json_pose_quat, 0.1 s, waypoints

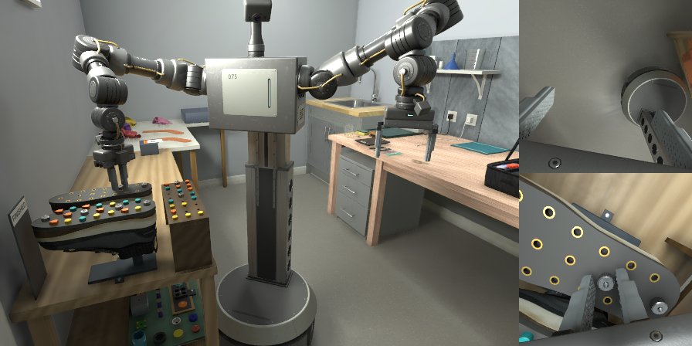R 521 -292 203, 0 0 -100, -99 15 0, 25. L 366 516 328, 0 0 -100, 0 -100 0, 110. Base. Camera 1236 421 569, -89 -31 -34, -33 95 -1
{"right": {"position": [0.521, -0.292, 0.203], "rotation": [0.002, -0.652, 0.758, -0.001], "gripper": 0.025}, "left": {"position": [0.366, 0.516, 0.328], "rotation": [0.000, 1.000, 0.000, 0.000], "gripper": 0.110}, "base": [0.000, 0.000, 0.000]}

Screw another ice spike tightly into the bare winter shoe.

{"right": {"rotation": [0.003, -0.871, 0.491, 0.000]}, "base": [0.001, 0.000, 0.000]}
